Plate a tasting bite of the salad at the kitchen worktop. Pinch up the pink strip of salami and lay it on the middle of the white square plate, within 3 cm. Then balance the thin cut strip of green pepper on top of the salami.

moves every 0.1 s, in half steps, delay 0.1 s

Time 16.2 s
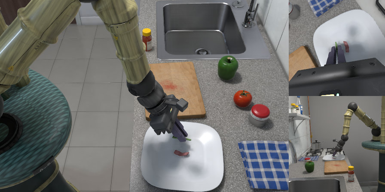C546 R523684381553583482467500406007e470560384

R501500498
R499502487e508502479
R497504474501502498500e513504460
R495508465499504496500e520508450
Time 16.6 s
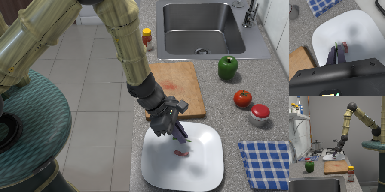C546 R523684379553583481467500406007e471561382

R495512464497504495500e523514448
R499516475e521518460
R499518487501502498500e518518474
R497514495e515516481
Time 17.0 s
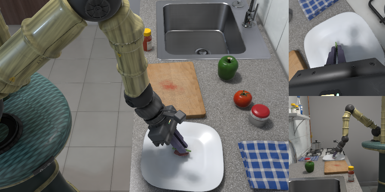C546 R523687372554581479465500406007e475563372

R498510499e512512485
R500506500e507508489
hold
hold
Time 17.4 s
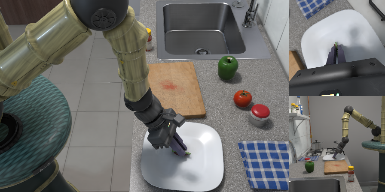C546 R523689372555581479464500407007e478566369

hold
hold
R499500498
R499502498500500500509e503504488
Re503504488
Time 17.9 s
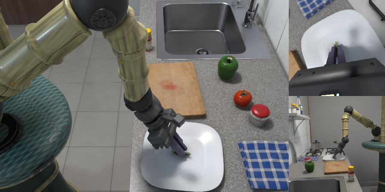C546 R522689372555581479464500407009e478566369

hold
hold
hold
hold
R500484500e493488488
